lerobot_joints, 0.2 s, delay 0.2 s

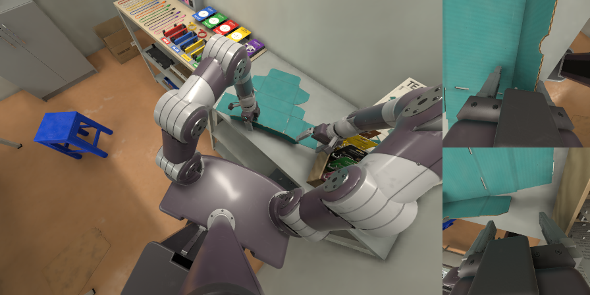R joints 16 15 26 108 18 37 -29, 380 -239 99, -3 20 -98, -5 -98 -20, 94. L joints -13 25 40 88 44 30 -119, 429 26 24, -1 -35 -94, -100 5 -1, 61. Torso joints 721. Base. Camera -7 21 711, 33 14 -93, 39 -92 0
{"right_j1.pos": 16.2, "right_j2.pos": 14.7, "right_j3.pos": 26.5, "right_j4.pos": 108.3, "right_j5.pos": 18.3, "right_j6.pos": 36.6, "right_j7.pos": -28.6, "right_grip.pos": 100, "left_j1.pos": -12.9, "left_j2.pos": 25.4, "left_j3.pos": 40.4, "left_j4.pos": 87.6, "left_j5.pos": 43.8, "left_j6.pos": 29.6, "left_j7.pos": -118.8, "left_grip.pos": 65, "t1.pos": 721.0, "forward.pos": 0.0, "left.pos": 0.0, "turn_left.pos": 0.0}

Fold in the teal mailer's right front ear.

{"right_j1.pos": 17.7, "right_j2.pos": 14.6, "right_j3.pos": 27.8, "right_j4.pos": 109.5, "right_j5.pos": 18.9, "right_j6.pos": 35.2, "right_j7.pos": -30.9, "right_grip.pos": 100, "left_j1.pos": -12.9, "left_j2.pos": 25.4, "left_j3.pos": 40.5, "left_j4.pos": 87.6, "left_j5.pos": 43.8, "left_j6.pos": 29.5, "left_j7.pos": -118.8, "left_grip.pos": 65, "t1.pos": 721.1, "forward.pos": 0.1, "left.pos": 0.0, "turn_left.pos": 0.0}
